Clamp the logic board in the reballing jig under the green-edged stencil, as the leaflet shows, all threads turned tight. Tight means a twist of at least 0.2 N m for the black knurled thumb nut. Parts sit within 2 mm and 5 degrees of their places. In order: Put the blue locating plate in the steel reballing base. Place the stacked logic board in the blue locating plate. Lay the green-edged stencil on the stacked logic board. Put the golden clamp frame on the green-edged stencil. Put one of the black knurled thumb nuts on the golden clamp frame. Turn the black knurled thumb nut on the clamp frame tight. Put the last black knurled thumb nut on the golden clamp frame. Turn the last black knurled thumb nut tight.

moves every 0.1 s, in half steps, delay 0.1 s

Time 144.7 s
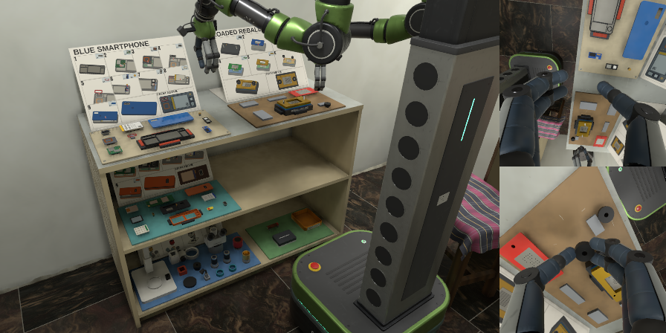C532 R563634621505600493522492403017t500483645i512517646m488517646e634559560 L465591547500600499447501585039t500528645i512472647m488472646e549560495

R431498450496406504500
R450498462501430507500
R468498475505454511500
R485498487504476510500
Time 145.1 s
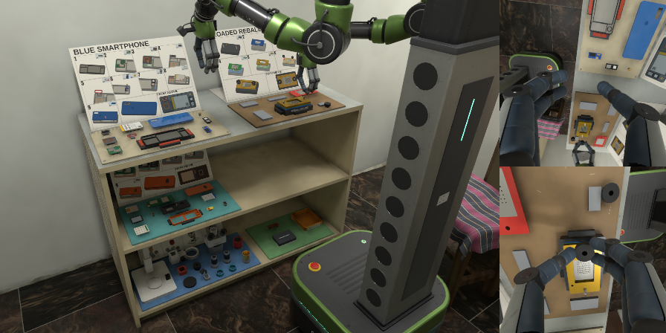C532 R554634614506600496562493422017t500483645i512517646m488517646e634559559 L465591547500600499447501585039t500528645i512472647m488472646e549560495

R495498494
hold
hold
hold
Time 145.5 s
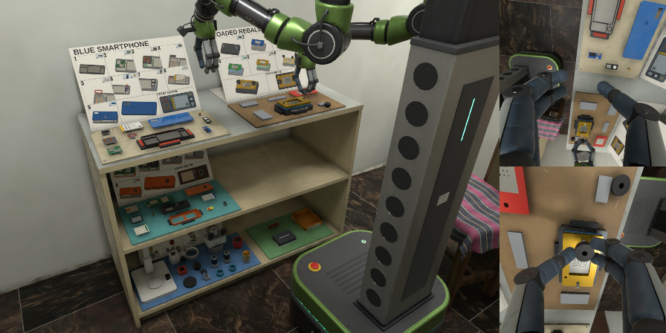C532 R553634613503600497565495424017t500483645i512517646m488517646e635559559 L465591547500600499447501585039t500528645i512472647m488472646e549560495

hold
R504500499
R504504499
R504508499
R503510500
R501510499501500501500
